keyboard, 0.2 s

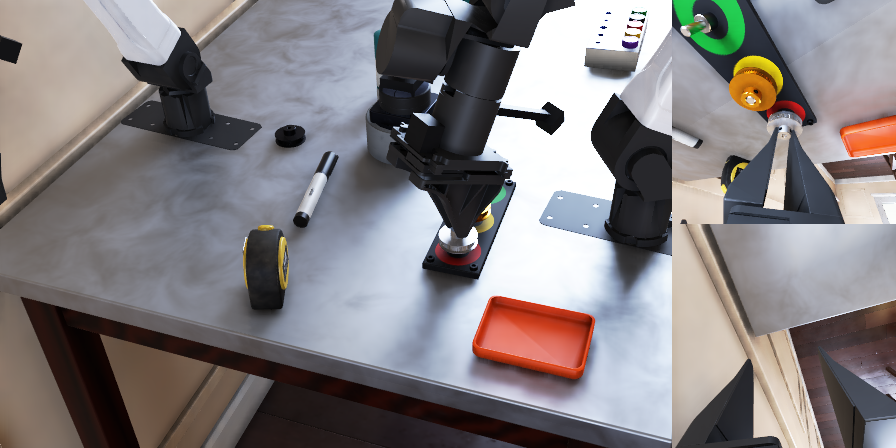R -411 453 697, -1 100 6, 89 3 -46, 75. L 85 529 678, -33 93 -17, 45 0 -89, 15. Camera 1423, -5 61 79, 100 8 0

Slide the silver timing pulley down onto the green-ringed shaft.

L> r5 x2
